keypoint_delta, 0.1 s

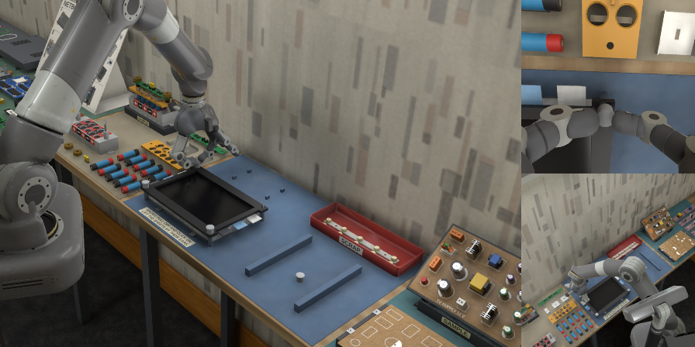R -140 848 1512, 3 100 3, 73 -5 68, 10, tips 0 -20 157, 30 115 165, 0 13 159, -30 111 168. Base. Camera 899, 2 50 86, 100 -3 0

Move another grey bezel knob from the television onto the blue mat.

R500481500507500507493500493t500515492i500492505m500476485r500498501 B500500500
